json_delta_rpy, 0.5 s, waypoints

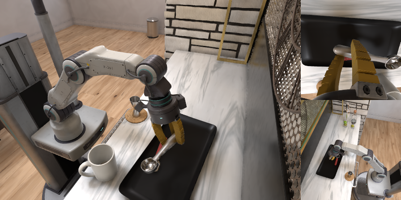R 610 -43 1012, 28 -2 -96, 19 -98 8, 37. Camera 712 -431 1489, -32 71 -62, 92 39 -3

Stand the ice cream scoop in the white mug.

{"arm": {"position": {"x": -33.7, "y": -45.5, "z": 104.9}, "rotation": {"roll": 12.4, "pitch": -14.6, "yaw": -29.8}, "grip": 0.19}}
